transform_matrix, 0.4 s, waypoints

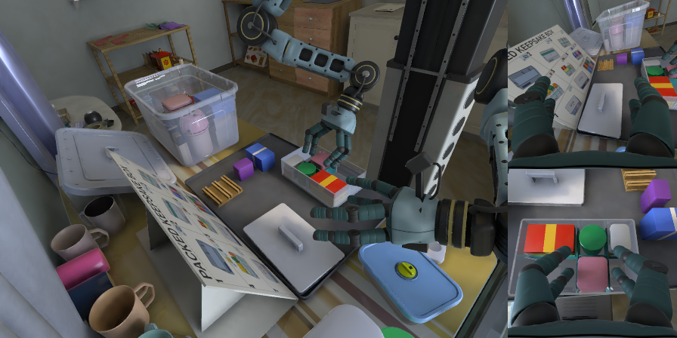R 244 -74 68, 63 -3 -77, -1 -100 3, 57, tips 19 -37 131, 19 37 131, -19 37 131, -19 -37 131. L 431 131 177, 31 -91 -28, -93 -24 -28, 112, tips 19 66 131, 19 -66 131, -19 -66 131, -19 66 131. Base. Camera 688 308 513, -40 -66 -63, -79 60 -12
right matrix: 0.775 -0.010 0.632 0.244 0.012 -0.999 -0.031 -0.074 0.632 0.032 -0.774 0.068; gripper: 0.057; thumb: 0.019 -0.037 0.131; index: 0.019 0.037 0.131; middle: -0.019 0.037 0.131; ring: -0.019 -0.037 0.131
left matrix: -0.186 -0.931 0.313 0.431 -0.343 -0.237 -0.909 0.131 0.921 -0.277 -0.275 0.177; gripper: 0.112; thumb: 0.019 0.066 0.131; index: 0.019 -0.066 0.131; middle: -0.019 -0.066 0.131; ring: -0.019 0.066 0.131
base: 0.000 0.000 0.000

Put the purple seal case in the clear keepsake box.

right matrix: 0.774 -0.010 0.633 0.244 0.012 -0.999 -0.031 -0.075 0.633 0.032 -0.774 0.091; gripper: 0.058; middle: -0.019 0.038 0.131
left matrix: -0.187 -0.931 0.313 0.431 -0.343 -0.237 -0.909 0.131 0.920 -0.277 -0.276 0.177
